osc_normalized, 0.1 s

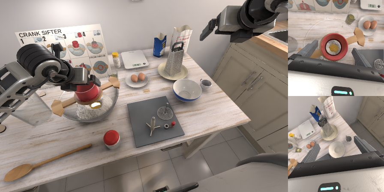R 433 -376 342, 65 -27 -71, -38 -93 0, 110. L 512 120 184, 52 -11 -85, -22 -98 -1, 110. Base. Head -16 50. Camera 114 -21 519, 62 -17 -76, -27 -96 0

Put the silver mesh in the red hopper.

[0.000, 0.000, 0.000, 0.000, 0.000, 0.000, -1.00, -0.044, -0.071, 0.045, -0.001, 0.001, -0.051, -1.00, 0.000, 0.000, 0.000, 0.000, 0.000]
